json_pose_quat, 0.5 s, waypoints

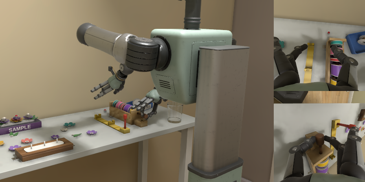R 436 -109 66, 0 57 -82, 0 82 57, 18, tips 0 -18 144, 23 87 141, 0 18 146, -23 85 143. L 644 -16 157, 69 -1 -72, 0 -100 0, 68, tips 0 44 145, 23 -102 129, 0 -42 146, -23 -102 129. Base. Camera -819 980 585, 75 -62 -23, -63 -78 3
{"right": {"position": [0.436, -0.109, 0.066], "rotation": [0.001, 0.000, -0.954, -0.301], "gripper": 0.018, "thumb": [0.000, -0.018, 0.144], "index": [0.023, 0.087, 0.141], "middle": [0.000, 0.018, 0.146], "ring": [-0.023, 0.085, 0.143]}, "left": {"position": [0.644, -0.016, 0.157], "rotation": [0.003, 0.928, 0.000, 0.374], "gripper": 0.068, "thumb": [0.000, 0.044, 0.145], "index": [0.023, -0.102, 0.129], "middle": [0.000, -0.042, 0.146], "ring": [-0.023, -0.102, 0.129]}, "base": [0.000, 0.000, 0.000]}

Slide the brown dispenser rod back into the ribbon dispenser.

{"right": {"position": [0.480, -0.109, 0.066], "rotation": [-0.001, 0.000, -0.954, -0.301], "gripper": 0.003, "thumb": [0.000, 0.003, 0.136], "index": [0.023, 0.090, 0.139], "middle": [0.000, -0.013, 0.131], "ring": [-0.023, 0.089, 0.140]}, "left": {"position": [0.648, 0.112, 0.209], "rotation": [0.002, 0.964, 0.000, 0.264], "index": [0.023, -0.102, 0.130], "middle": [0.000, -0.041, 0.146]}}
